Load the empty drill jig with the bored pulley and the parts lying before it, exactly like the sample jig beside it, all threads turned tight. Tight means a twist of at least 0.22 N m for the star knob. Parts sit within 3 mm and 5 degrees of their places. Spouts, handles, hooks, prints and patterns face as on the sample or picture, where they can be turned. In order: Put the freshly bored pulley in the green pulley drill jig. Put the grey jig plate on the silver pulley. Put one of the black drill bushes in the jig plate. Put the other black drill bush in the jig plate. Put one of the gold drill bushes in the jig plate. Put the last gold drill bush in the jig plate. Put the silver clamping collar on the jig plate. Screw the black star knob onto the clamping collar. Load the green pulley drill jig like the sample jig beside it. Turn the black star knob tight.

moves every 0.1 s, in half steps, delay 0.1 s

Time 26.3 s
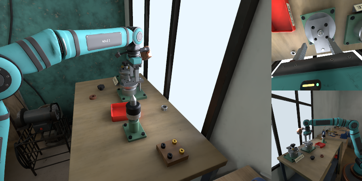C530 R498584432500600500460500591070

R582496374500466500462
R582506370500466498500
R579512366500464498500
R573512361500466498500
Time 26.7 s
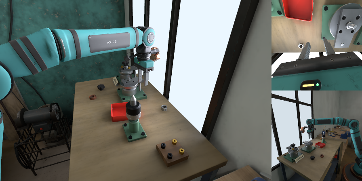C530 R511584413500600500444500583032

R566514356500466500500
R556514353500466500500
R545516350500466500500
R533514347500466498500
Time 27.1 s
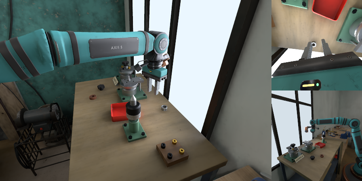C530 R520587391500600501430499571032

R522514344500466498500
R512516344498464498500
R504516343498464500500
R500516343498464500500
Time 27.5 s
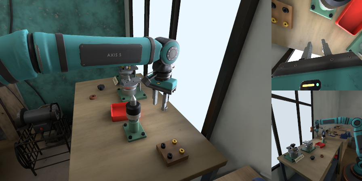C530 R523590367500600500418500557032

R496518343500466500500
R493524352500468500500
R493530366500470500500
R495532400498478500500
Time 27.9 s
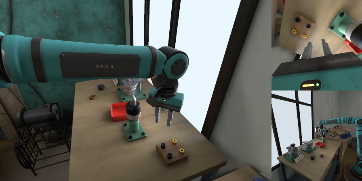C530 R523594345500600501409500542032

R494532434498484500500
R498522466
hold
R497502494
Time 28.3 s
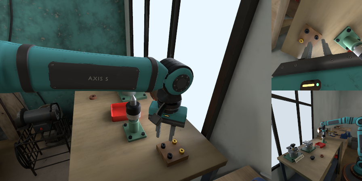C530 R523598336500600500406500535032

hold
hold
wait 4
R498510498
R498522498
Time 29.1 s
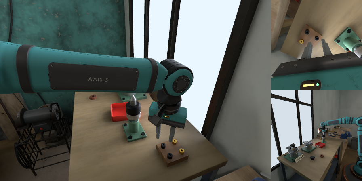C530 R523598336500600500406500535032

R498540498
R498548498
R498548498
R498540498
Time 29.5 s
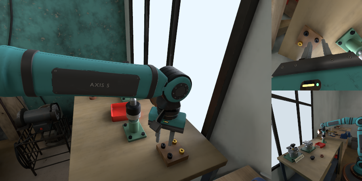C530 R523605336500600500406500535032

R498526498
hold
hold
hold
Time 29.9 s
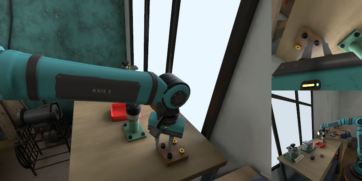C530 R523609336500600500406500535032

R498498498500500498467
hold
hold
hold
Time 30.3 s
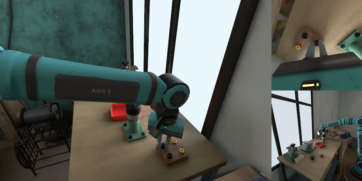C530 R523609336500600500406500535015

hold
hold
R498486498
R498474498
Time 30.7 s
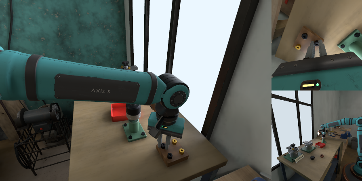C530 R523609336500600500406500535014

R498456498
R498442500
R495422511
R489406527500502500500
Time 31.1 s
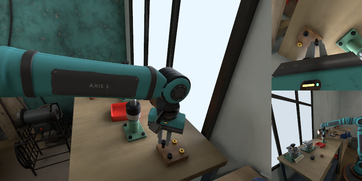C530 R523601337500600500406500535015

R480398557
R471404584500504500500
R464420609
R460438623502504500500
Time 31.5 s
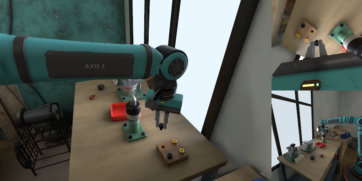C530 R519587347501600499407501537015

R457454634
R455466638502504502500
R456474640
R456478640
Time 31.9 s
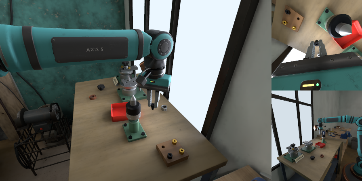C530 R513581368500600500408500538015

R454480640500502500500
R454478640502504500500
R454480642
R456480642502504500500
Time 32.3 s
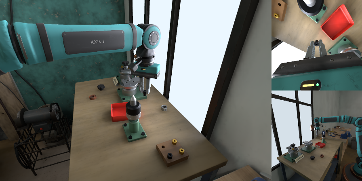C530 R507578390500600500408500540015

R454480640
R454478640
R454478640500502500500
R454480640500504500500
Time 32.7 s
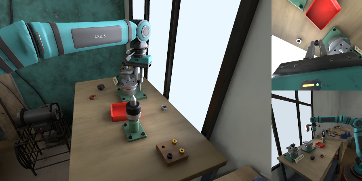C530 R500575411500600500409500541015

R454486642
R456494640502504500500
R459508630
R463520613
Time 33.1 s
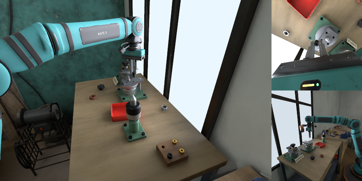C530 R494574433500600499410501543015

R471530580
R481532546
R490524519
hold
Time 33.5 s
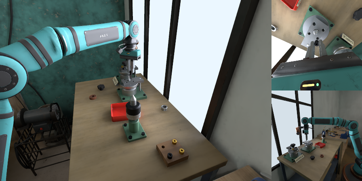C530 R490579443500600500410500543015

hold
R498498500500502500500
hold
hold
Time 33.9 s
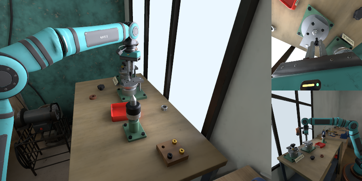C530 R490580443500600500410500544015

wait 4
R498506498
R498514498
R498522498
R498524498
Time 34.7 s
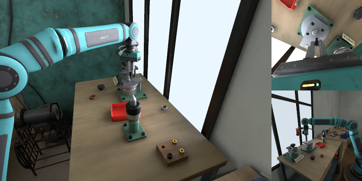C530 R490582444500600500410500544015

R498522496
R498518496
R498510498
R498504498
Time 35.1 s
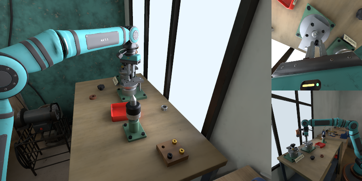C530 R490585443500600500410500544015

hold
hold
hold
R498506498
R498514498
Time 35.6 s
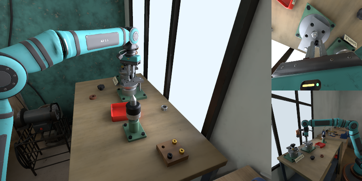C530 R490586443500600500410500544015

R498520498
R498522498
R498518498
R498512498
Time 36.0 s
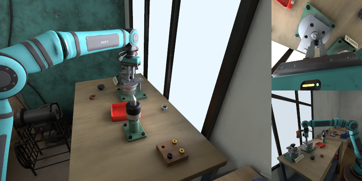C530 R490588443500600500410500544015

R498506498
R498500498
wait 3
R498498498500498500513
hold
hold
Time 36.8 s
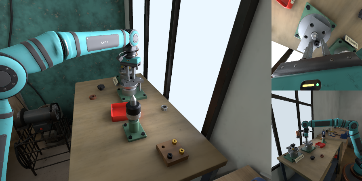C530 R490589444500600500410500543028

R498496496500500500500
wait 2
R498484498
R498472496
R501450488500502500500
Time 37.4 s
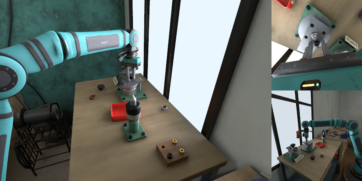C530 R490588443500600500410500543028

R505434473500504500500
R515430442500508500500
R526434408500512500500
R534452379500514500500
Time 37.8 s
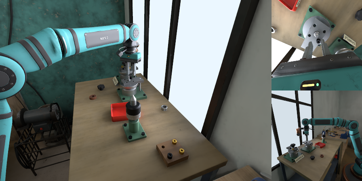C530 R492579439500600500411500545028

R539470365500514500504
R540486358500514500500
R542498356500514500500
R542504356500514498500
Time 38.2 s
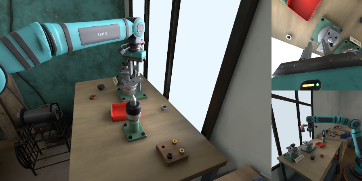C530 R498575419500600500414500552032

R542508356500514498500
R542514356500514498500
R540516357498514500500
R542520356498514500500
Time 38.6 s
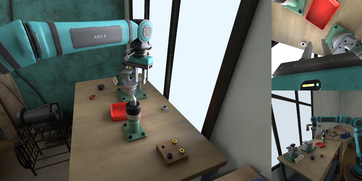C530 R505577397500600501419500558032

R540522357498514500500
R540524357500516500500
R540524357500514498500
R540526358500514498500
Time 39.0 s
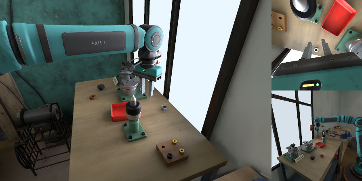C530 R511580376500600500423499564032

R542528358498514498500
R540530358498514500500
R540532358498516500500
R540536360500514500500
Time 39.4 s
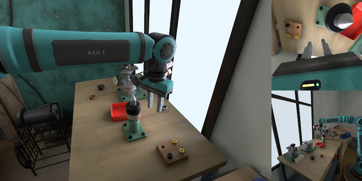C530 R518585355500600500428500570032

R539538363500514498500
R538544373500514498500
R531548388498512498500
R523548419498510500500
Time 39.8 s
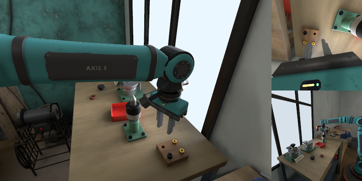C530 R524591334500600501434499575032

R512540450
R505526475
hold
hold
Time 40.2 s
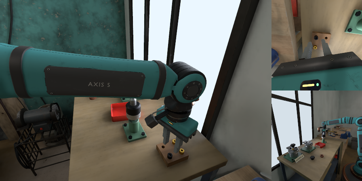C530 R527598326500600500437500577032

hold
R498498498
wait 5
R498510498
R498522498
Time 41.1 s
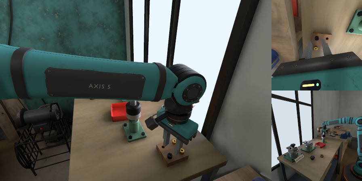C530 R527598326500600500437500577032

R498538498
R498548498
R498548498
R498542498
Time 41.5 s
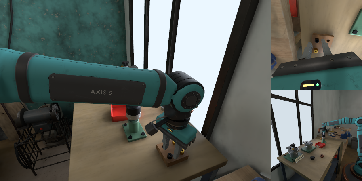C530 R527606326500600500437500577032

R498526498
hold
hold
hold
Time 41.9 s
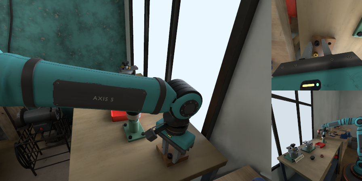C530 R527609326500600500437500577032

R498498500502500498468
hold
hold
R498498498500500500500
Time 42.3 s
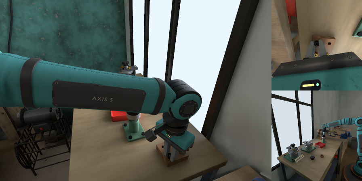C530 R526609326500600500437500577015

hold
hold
hold
hold
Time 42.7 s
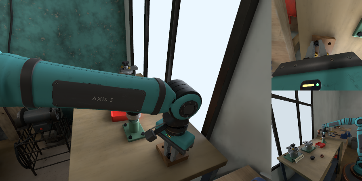C530 R526609326500600500437500577015

hold
R500498500
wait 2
R498486498
R498472500
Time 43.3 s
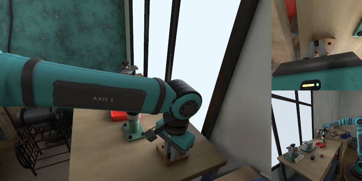C530 R527609326500600500437500577015

R498456502
R497448512
R495446541500496500500
R490448574500492500500
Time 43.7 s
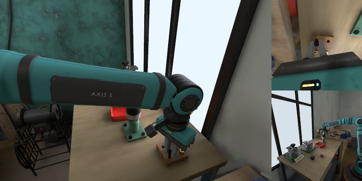C530 R527603327500600500437500577015

R488450610500486500500
R487456632500484500500
R487460646500484500500
R483462651502484500500
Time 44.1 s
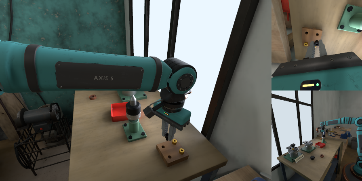C530 R525596343500600499432501573015

R479464653502484500500
R473464652502484500500
R465464651502484500500
R457464650502482500500
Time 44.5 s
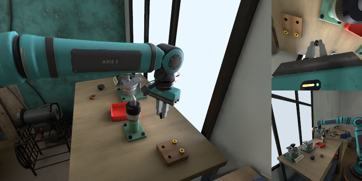C530 R523591366500600500426501567015

R448466647502482500500
R440466644502482500500
R429464637500484502500
R421464634500484502500
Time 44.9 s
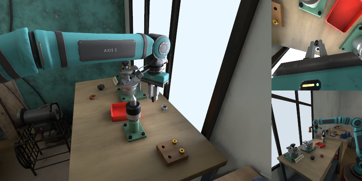C530 R515586389501600500420501560015

R412466629500484502500
R406466626502484500500
R401468622502484500500
R401470618502484500500
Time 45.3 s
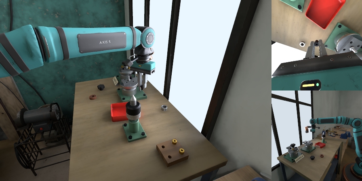C530 R502581409500600500415501553015

R404478612502484500500
R413488603500486500500
R434500576500488502500
R455512549
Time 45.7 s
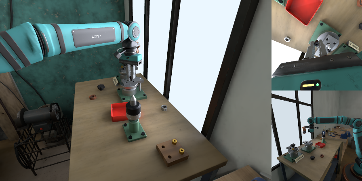C530 R488578426501600500411501546015

R477512525
R489506509502498500500
R494500503
hold
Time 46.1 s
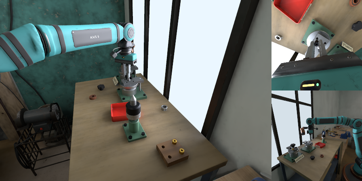C530 R484580431500600500410500543015

hold
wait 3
R498506496
R496514496
R496522496
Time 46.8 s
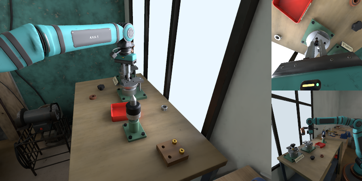C530 R484581431500600500410500543015

R496524496
R498522498
R498518498
hold
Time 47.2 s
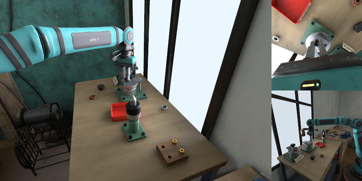C530 R484585431500600500410500543015

hold
hold
hold
R498506498
R498514498
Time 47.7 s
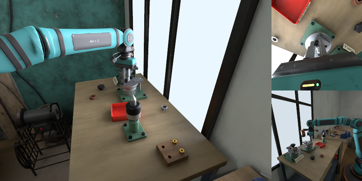C530 R484586431500600500410500543015

R498522498
R498524498
hold
hold
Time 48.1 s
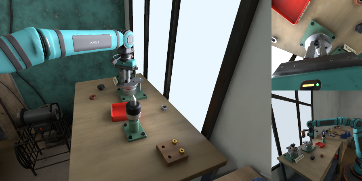C530 R484588431500600500410500543015

R498506498
R498500498
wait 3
R498498498500500500513
hold
hold
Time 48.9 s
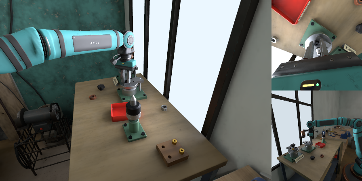C530 R484589431500600500410500543028

R498496496
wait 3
R498486498
R500474496
R506462483500498500500
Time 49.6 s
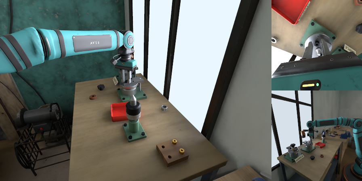C530 R484588430500600500410500543028

R518456464500494500500
R534462432500488500500
R549472404500482500500
R561484382500478500500
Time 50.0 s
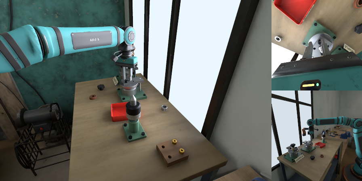C530 R487582425500600500408500540028

R566492374500476500504
R570498369500476500500
R570506369500476500500
R569508367500476498500
